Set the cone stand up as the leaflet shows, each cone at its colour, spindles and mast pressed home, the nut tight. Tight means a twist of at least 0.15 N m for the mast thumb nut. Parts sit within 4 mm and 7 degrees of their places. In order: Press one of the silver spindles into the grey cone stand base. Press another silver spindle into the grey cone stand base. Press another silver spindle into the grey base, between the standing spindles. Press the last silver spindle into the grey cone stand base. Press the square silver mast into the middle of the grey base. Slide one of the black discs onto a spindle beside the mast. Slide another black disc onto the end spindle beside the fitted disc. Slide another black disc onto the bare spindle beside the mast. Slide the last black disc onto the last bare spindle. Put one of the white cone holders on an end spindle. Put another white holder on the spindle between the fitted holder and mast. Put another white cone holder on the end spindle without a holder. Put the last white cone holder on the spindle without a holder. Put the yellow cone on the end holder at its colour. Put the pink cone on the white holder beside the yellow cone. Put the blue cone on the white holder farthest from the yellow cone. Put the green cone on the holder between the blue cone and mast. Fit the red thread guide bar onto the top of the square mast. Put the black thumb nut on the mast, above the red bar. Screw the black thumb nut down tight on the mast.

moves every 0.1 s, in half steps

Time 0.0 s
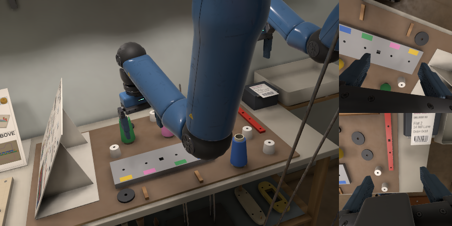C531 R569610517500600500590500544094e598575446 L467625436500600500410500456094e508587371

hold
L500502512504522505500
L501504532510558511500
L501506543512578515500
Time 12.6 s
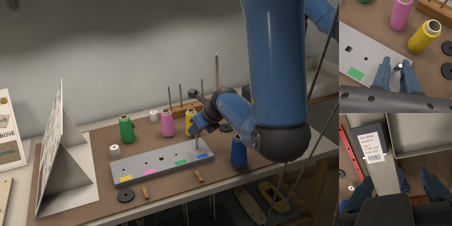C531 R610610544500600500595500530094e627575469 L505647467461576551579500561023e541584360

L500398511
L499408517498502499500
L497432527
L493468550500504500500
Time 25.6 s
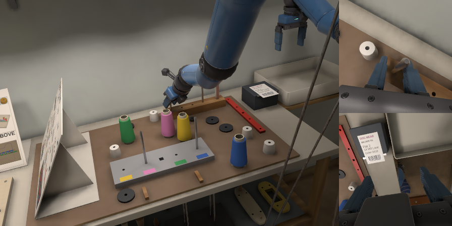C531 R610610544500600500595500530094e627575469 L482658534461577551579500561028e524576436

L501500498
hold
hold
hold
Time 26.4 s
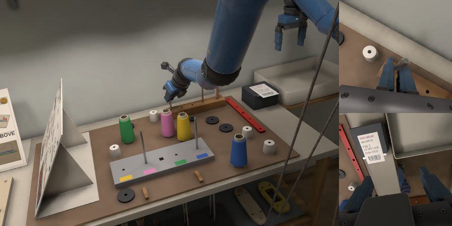C531 R610610544500600500595500530094e627575469 L482649534461577551579500561011e525578432

L501412483
L501422463500498500500
L500438441500494500500
L502452422500494500500
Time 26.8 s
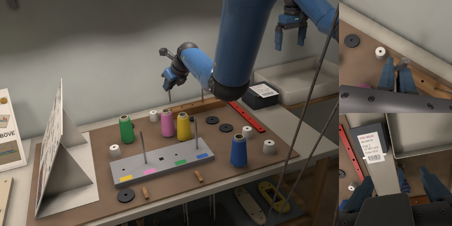C531 R610610544500600500595500530094e627575469 L483633524460577550578499563011e527583420

L503460409499494502500
L504464403499492502500
L504470401500492500500
L503486400500492500500
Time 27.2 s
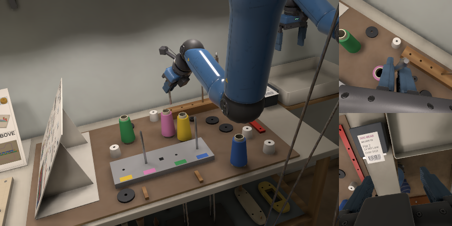C531 R610610544500600500595500530094e627575469 L484625503458577548575499567011e532588402

L502504398500492500500
L503522400500492500500
L505538406499494502500
L504550412499494502500
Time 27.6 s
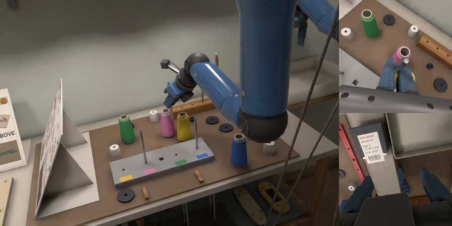C531 R610610544500600500595500530094e627575469 L485630484455577546572500570011e538589382

L502556416500494500500
L504560417500494500500
L504560421500494500500
L503556438500494500500
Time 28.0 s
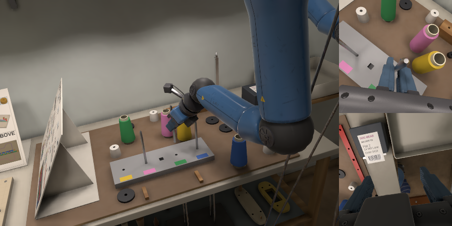C531 R610610544500600500595500530094e627575469 L485643466453577544568500573011e545586368

L502550455
L502530477
L501510494
hold
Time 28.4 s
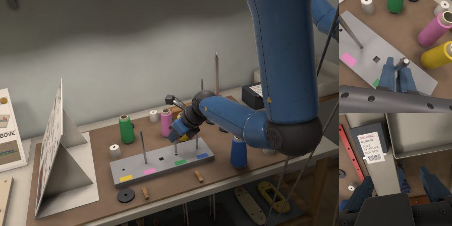C531 R610610544500600500595500530094e627575469 L486650460453577543567500574011e548585365

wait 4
L500498500
hold
L500498500
hold
hold
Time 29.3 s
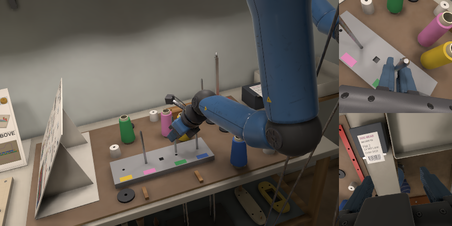C531 R610610544500600500595500530094e627575469 L486650460453577543567500574011e548585365

L501506498
L499512497
L498514499
L500514500
